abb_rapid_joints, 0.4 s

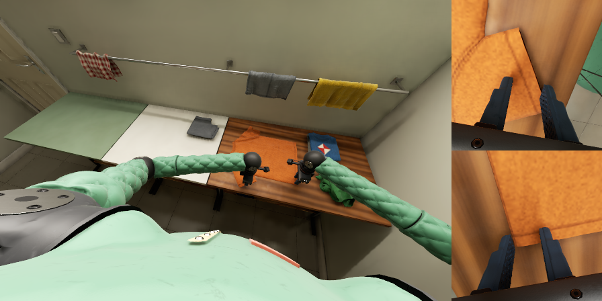R joints 29 53 -59 113 51 -83 -38, 590 -288 32, 0 0 -100, 100 0 0, 30. L joints 35 28 -74 113 41 -95 -14, 516 -13 32, 0 0 -100, -100 0 0, 32. Torso joints 856. Base. Camera 133 14 826, 57 14 -81, 24 -97 0
T_ROB_R: MoveAbsJ [29.1,53.2,-59.2,112.6,51.3,-82.6,-38.1], vmax, fine, tool0;
T_ROB_R: g_MoveTo 29.6;
T_ROB_L: MoveAbsJ [34.8,28.3,-73.8,113.5,40.8,-94.9,-14.2], vmax, fine, tool0;
T_ROB_L: g_MoveTo 32.3;
Set_torso [856.2];
Set_base [0.0,0.0,0.0];

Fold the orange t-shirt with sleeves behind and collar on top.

T_ROB_R: MoveAbsJ [22.0,50.1,-49.6,112.5,48.2,-87.0,-41.9], vmax, fine, tool0;
T_ROB_L: MoveAbsJ [34.8,28.3,-73.8,113.4,40.7,-94.8,-14.2], vmax, fine, tool0;
Set_base [0.0,0.1,0.0];
